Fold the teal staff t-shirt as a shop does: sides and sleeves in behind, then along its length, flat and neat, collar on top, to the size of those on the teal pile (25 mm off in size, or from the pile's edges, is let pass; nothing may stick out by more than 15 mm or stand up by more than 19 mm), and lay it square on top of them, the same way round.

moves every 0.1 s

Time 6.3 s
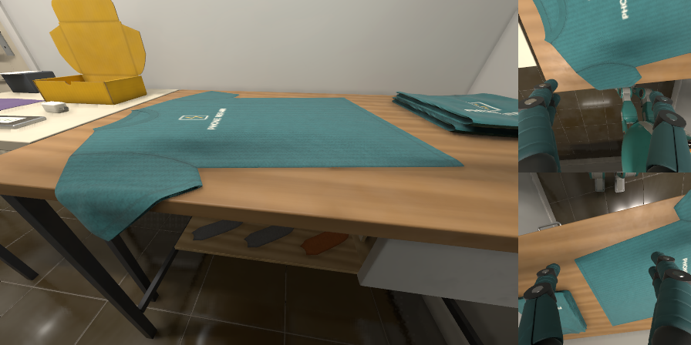C533 R539482302499600500405499531126t500425646i512574647m488574647e602434262 L445479318501600500595500470126t500575645i512426647m488426647e378435286 E518534

hold
E491497
E467491
E433482
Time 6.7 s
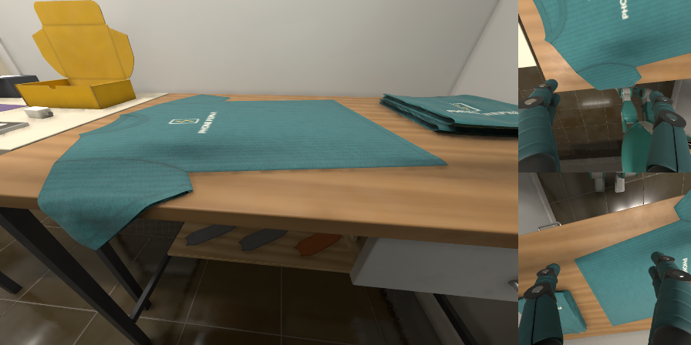C532 R533483304499600500403499523126t500425646i512574647m488574647e599435270 L438480314501600500597500477126t500575645i512426647m488426647e374435277 E513532

E401473
E379467
E371464
E379467
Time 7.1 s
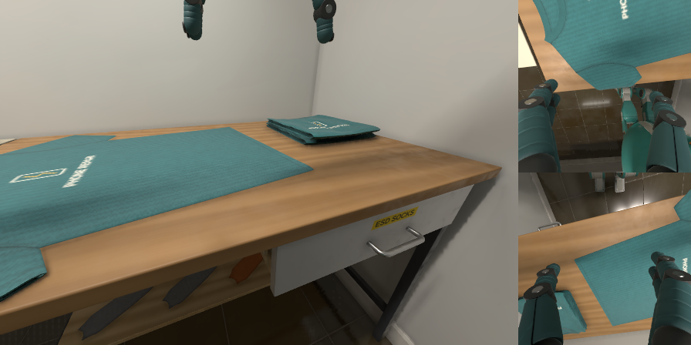C524 R491486312500600500404499473126t500425646i512574647m488574647e565438313 L403483273500600501596500528126t500575645i512426647m488426647e365439210 E484525

E402473
E437483
hold
hold
